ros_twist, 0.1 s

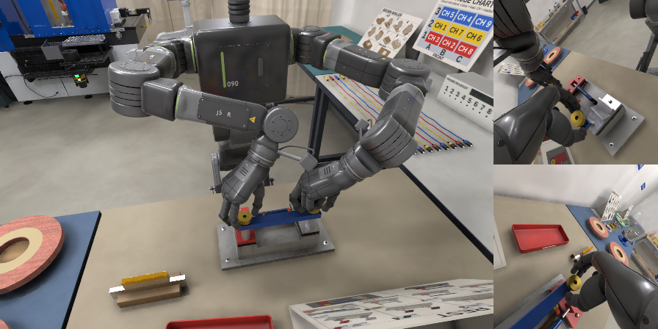R 500 -76 161, 0 0 -100, 46 -89 0, 37, tips 15 21 124, 24 73 125, 6 73 125, -10 41 66, -21 39 60. L 499 85 162, -1 0 -100, 29 96 -1, 38, tips 15 -20 124, 24 -73 125, 6 -73 125, -10 -40 66, -22 -39 59. Base. Camera 895 -127 638, -77 11 -63, 17 98 -3

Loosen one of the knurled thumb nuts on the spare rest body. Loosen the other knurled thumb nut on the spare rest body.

right_twist: {linear: {x: 0.000, y: 0.002, z: -0.005}, angular: {x: 0.02, y: 0.02, z: -0.35}}
right_gripper: {position: 0.028}
right_thumb: {thumb_x: 0.000, thumb_y: 0.010, thumb_z: 0.000}
right_index: {index_x: 0.000, index_y: -0.010, index_z: 0.000}
right_middle: {middle_x: 0.000, middle_y: -0.010, middle_z: 0.000}
right_ring: {ring_x: 0.000, ring_y: 0.000, ring_z: 0.000}
right_little: {little_x: 0.000, little_y: 0.000, little_z: 0.000}
left_twist: {linear: {x: 0.000, y: 0.000, z: 0.000}, angular: {x: -0.04, y: 0.07, z: -0.42}}
left_gripper: {position: 0.029}
left_thumb: {thumb_x: 0.000, thumb_y: -0.010, thumb_z: 0.000}
left_index: {index_x: 0.000, index_y: 0.010, index_z: 0.000}
left_middle: {middle_x: 0.000, middle_y: 0.010, middle_z: 0.000}
left_ring: {ring_x: 0.000, ring_y: 0.000, ring_z: 0.000}
left_little: {little_x: 0.000, little_y: 0.000, little_z: 0.000}
cmd_vel: {linear: {x: 0.000, y: 0.000}, angular: {z: 0.00}}
